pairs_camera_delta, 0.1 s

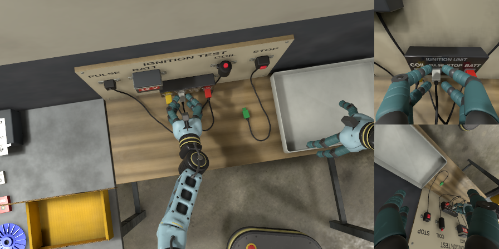R 357 11 1000, -26 -9 96, -64 76 -10, 112, tips 19 -66 131, 19 66 131, -19 66 131, -19 -66 131. L -12 -67 1217, -13 -81 58, 99 -16 1, 17, tips 19 17 130, 19 -16 130, -19 -18 131, -19 17 131. Base. Camera 1317, -1 -13 -99

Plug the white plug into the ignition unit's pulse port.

R: position x=+0 y=+0 z=+0 | L: position x=+6 y=+10 z=-15 grip=+5 thumb thumb_x=+0 thumb_y=+2 thumb_z=+0 index index_x=+0 index_y=-4 index_z=+1 middle middle_x=+0 middle_y=-2 middle_z=+1 ring ring_x=+0 ring_y=+3 ring_z=+1 | base forward=+0 left=+0 turn_left=+0.0
